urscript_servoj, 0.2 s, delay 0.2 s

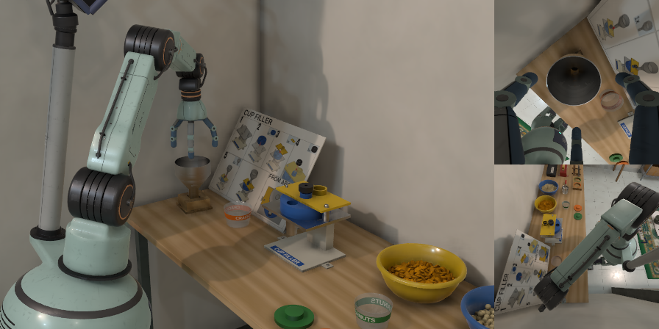R joints -45 24 82 -9 67 110, 376 374 964, 0 -1 -100, 48 -88 1, 129, tips 0 -73 147, 63 36 147, -63 36 146. Torso joints 181. Base. Camera -446 -1299 1584, 49 80 -34, 85 -52 -1
servoj([-0.7927, 0.4216, 1.4397, -0.1569, 1.1614, 1.9191])
rq_move(23)
set_thumb([0.000, -0.073, 0.147])
set_index([0.063, 0.036, 0.147])
set_middle([-0.063, 0.036, 0.146])
set_torso([0.181])
set_base([0.000, 0.000, 0.0000])

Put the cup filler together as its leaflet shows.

servoj([-0.7982, 0.4517, 1.4578, -0.1520, 1.1079, 1.9133])
set_index([0.063, 0.036, 0.146])
set_base([0.000, 0.000, -0.0001])
